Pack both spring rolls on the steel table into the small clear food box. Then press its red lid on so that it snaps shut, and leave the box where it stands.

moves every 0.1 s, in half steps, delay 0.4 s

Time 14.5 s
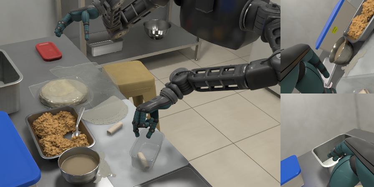C532 R443646581479564426403494523096t515488623i521606624m504606625r487607622e478678679 L513696503487585449591531527013t515473624i515433625m507456574r490460566e616624495

L473508574495536485500
L473508574497536485500
L474512572497536485500
L476512572497536487500e449478517
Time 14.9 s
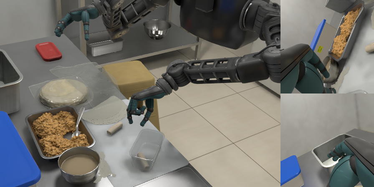C532 R443646581479564426403494523096t515488623i521606624m504606625r487607622e479677679 L507696518482585450597522502013t515473624i515433625m507456574r490460566e609620496

L474514570495536487500
L475514568497534487500
L478514563497532487500
L483514549498526491500
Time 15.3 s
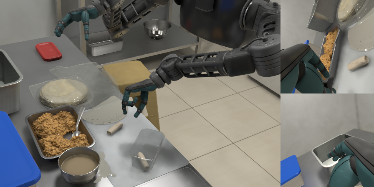C532 R443646581479564426403494523096t515488623i521606624m504606625r487607622e479677680 L501698533478586453597512477013t515473624i515433625m507456574r490460566e600617498

L488510536497520493500
L494506519
L496502507500504498500
hold
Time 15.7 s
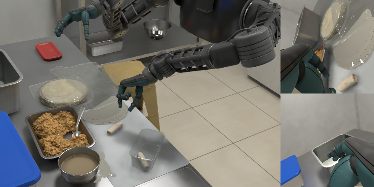C532 R443646581479564426403494523096t515488623i521606624m504606625r487607622e479677679 L496701547475586456588502453013t515473624i515433625m507456574r490460566e587613504

hold
hold
L494516490500504500500t500505500i500496500
L487536483500510500500e493516503
